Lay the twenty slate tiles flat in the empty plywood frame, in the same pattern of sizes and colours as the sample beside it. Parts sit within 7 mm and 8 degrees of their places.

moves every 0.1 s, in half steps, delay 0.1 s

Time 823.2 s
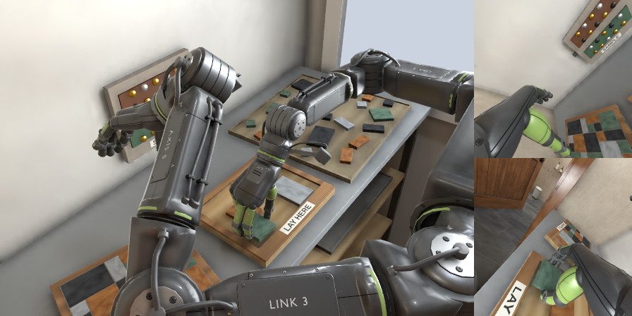C539 R501661394494600492435491424054t515509625i524578625m507578626r490542556l478542551e573616467 L454607381471595485579515440096t515512623i521394624m504394625r487393622l472396602e475596305

R501512498
R500508497
hold
hold
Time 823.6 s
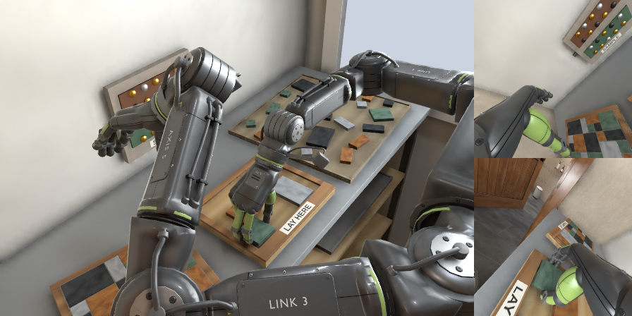C539 R501664394494600492435490425054t515509624i524578625m507578625r490542556l478542551e573616467 L454607381471595485579515440096t515512623i521394624m504394625r487393622l472396602e475596305

hold
R503498500t501507500i500497500m500496499
Rt501500500i500499500m500499500
R503496500t500498500i500502500m500502500
R503494500t500498500i500503500m500503500
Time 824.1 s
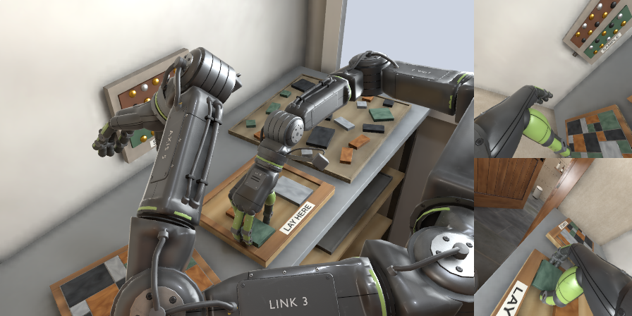C539 R501664394494600493435491425056t515507624i524578625m507578626r490542556l478542551e573616467 L454607381471595485579515440096t515512623i521394624m504394625r487393622l472396602e475596305

R503486500
R505476504500502500500
R508470522500508500500t500501500i500503500m500504500r500499502l500499502
R513472544500514500500t500503500m500503500r500499504l500499503
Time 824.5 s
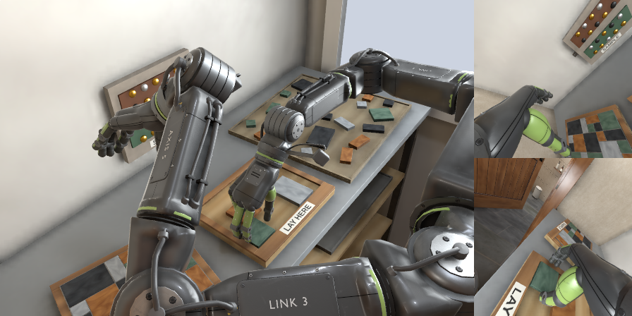C539 R501660395494600493433491426060t515506625i524581625m507581626r490542556l478542551e574614468 L454607381471595485579515440096t515512623i521394624m504394625r487393622l472396602e475596305

R521480569501522498500l501498506
R526488588501526498500r500499506 L504496501499500502500
R530494599500528500500l500500503
R531496605500530500500t500501500r500499504l500500502e582488538
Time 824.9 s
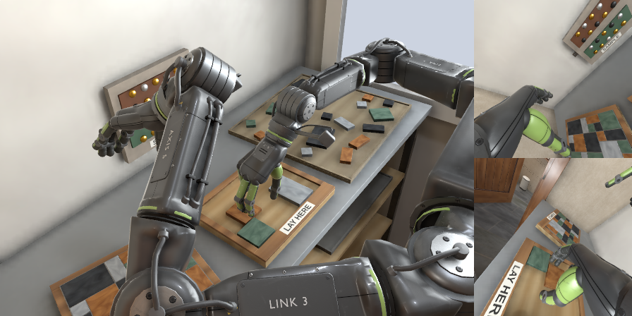C539 R506657413493600494421491440060t515509625i524583625m507584626r490540563l479540557e588612476 L454607381471594485579515440096t515512623i521394624m504394625r487393622l472396602e475596305

R531498605501532498500l500500502
R530498606501532498500r500500502l501499502
R531500608501532498500
R530498606501530498500
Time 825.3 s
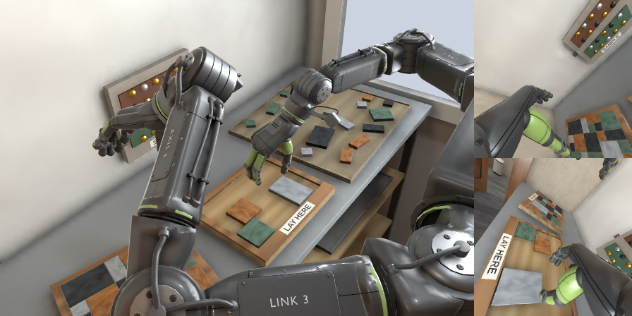C539 R513657436493600496409492460059t515509625i524583625m507584626r490540565l479539559e605610482 L454607381471594485579515440096t515512623i521394624m504394625r487393622l472396602e475596305

R531498605503530497500
R530498606503532497500
R528498608501532498500e553488504
R530498606500530500500
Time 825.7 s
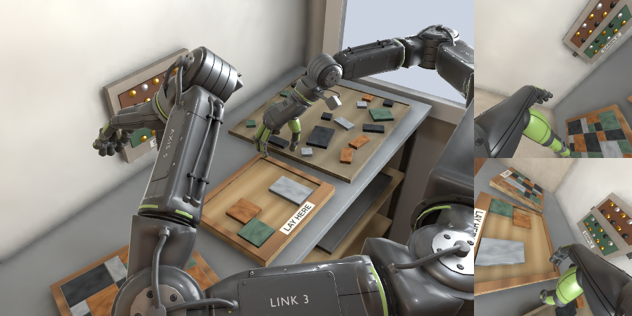C539 R520657459494600499402494482059t515509625i524583625m507584626r490540566l479539559e619609484 L454607381471594485579515440096t515512623i521394624m504394625r487393622l472396602e475596305

R531496605501532498500
R531496605500532497500
R530498606500532497500
R530498606501530498500
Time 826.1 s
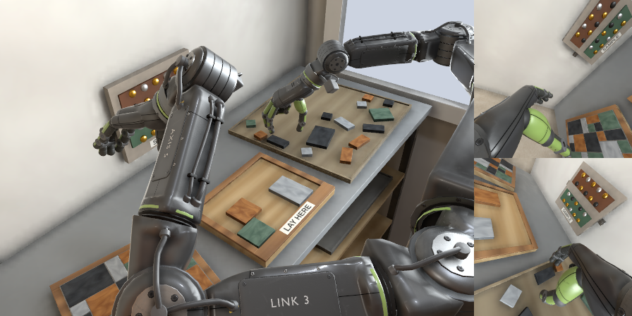C539 R527657483495600499400495506059t515509625i524583625m507584626r490540566l479539559e628608483 L454607381471594485579515440096t515512623i521394624m504394625r487393622l472396602e475596305

R528498605501530498500
R528498605501532498500e514494499
R529498604501532498500e508492499
R529496604501532498500e503494500
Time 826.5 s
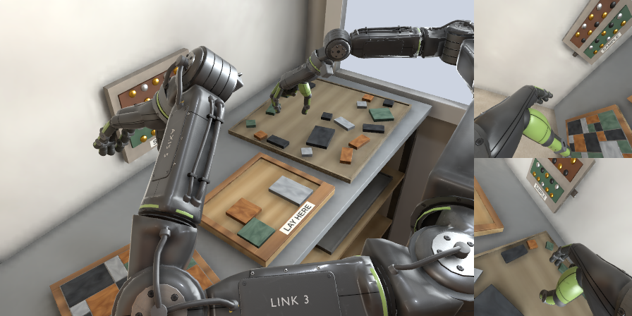C539 R533657506496600500404496529059t515509625i524583625m507584626r490540566l479539559e632607483 L454607381471594485579515440096t515512623i521394624m504394625r487393622l472396602e475596305

R528496605501532498500e494498501
R528496605501530498500e486502501
R528496605501530498500e480500502
R529498604501532498500e471496504
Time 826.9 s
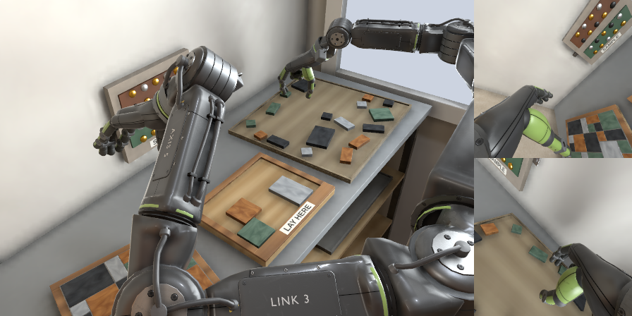C539 R540657529497600500414497550059t515509625i524583625m507584626r490540566l479539559e629607483 L454607381471594485579515440096t515512623i521394624m504394625r487393622l472396602e475596305

R529498604501532498500
R529500598500530500500
R523510586500526500500
R519520569501522498500
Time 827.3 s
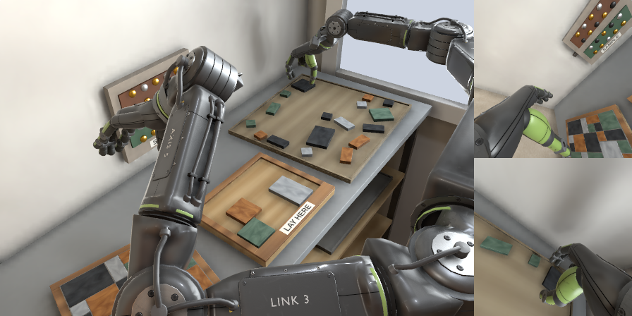C539 R546658550498600500427499568059t515509625i524583625m507584626r490540566l479539559e621607484 L454607381471594485579515440096t515512623i521394624m504394625r487393622l472396602e475596305

R512526546501516498500
R505528522501510498500
R502518507
hold
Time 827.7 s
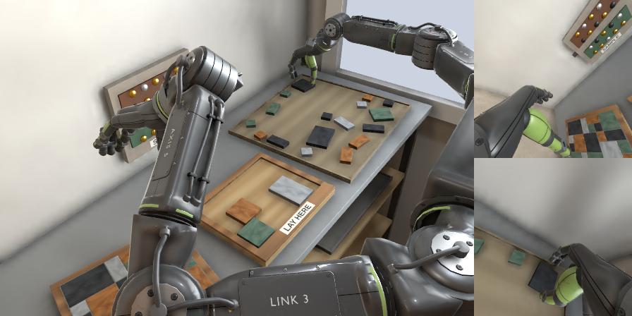C539 R548664557499600500433500574059t515509625i524583625m507584626r490540566l479539559e615610483 L454607381471594485579515440096t515512623i521394624m504394625r487393622l472396602e475596305

R501496496502500501500
hold
hold
hold
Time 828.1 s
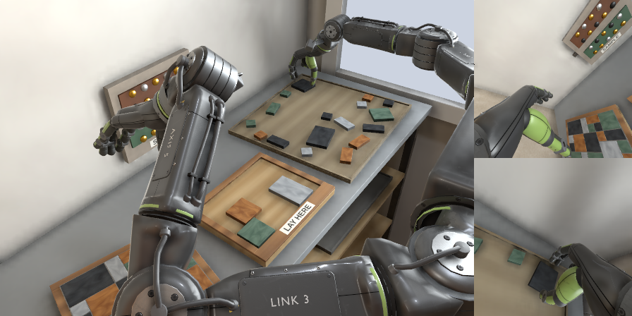C539 R548664557499600500433499574059t515509625i524583625m507584626r490540566l479539559e615610483 L454607381471594485579515440096t515512623i521394624m504394625r487393622l472396602e475596305

hold
R498496496
R498496493
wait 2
R501496498
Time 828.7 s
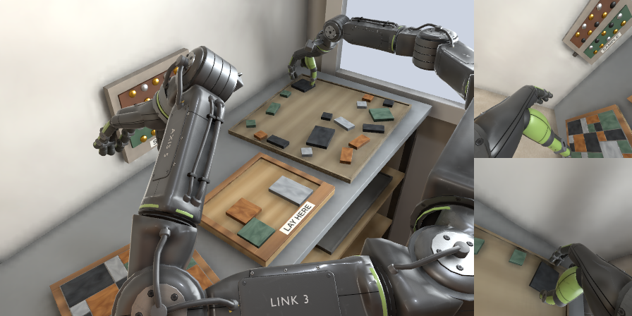C539 R548664557499600500433499574059t515509625i524583625m507584626r490540566l479539559e616610483 L454607381471594485579515440096t515512623i521394624m504394625r487393622l472396602e475596305

hold
R500500497
R503506497
R503510497
R503510497
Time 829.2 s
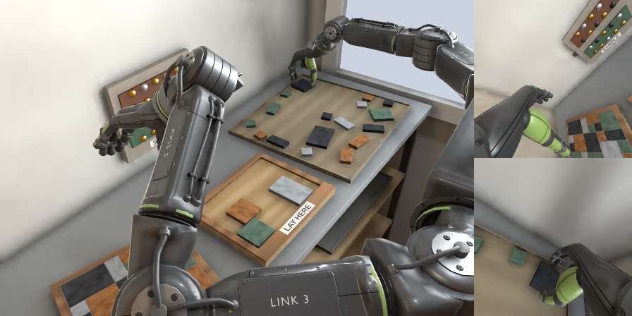C539 R548666557499600500433499574059t515509625i524583625m507584626r490540566l479539559e615611483 L454607381471594485579515440096t515512623i521394624m504394625r487393622l472396602e475596305

R504508495
R506502492
R508498491
R509496489
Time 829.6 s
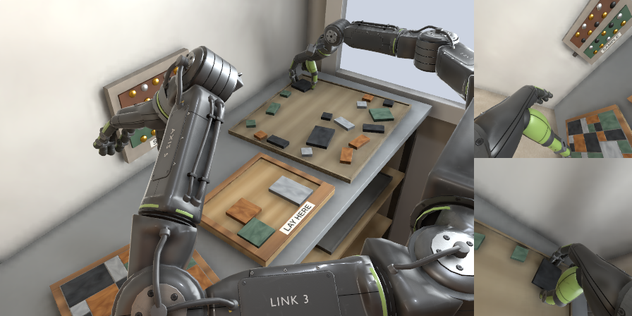C539 R549667556498600500433499574059t515509625i524584625m507584626r490540566l479539559e617611483 L454607381471594485579515440096t515512623i521394624m504394625r487393622l472396602e475596305

R509496489
Ri499500500
R501496496
R498492499
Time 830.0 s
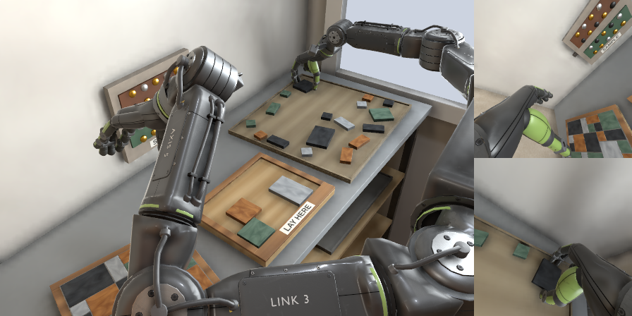C539 R550667555499600500433499574060t515509625i524584625m507584626r490540566l479539559e620611483 L454607381471594485579515440096t515512623i521394624m504394625r487393622l472396602e475596305

R497486500
R497482500
R497484500
R498490499
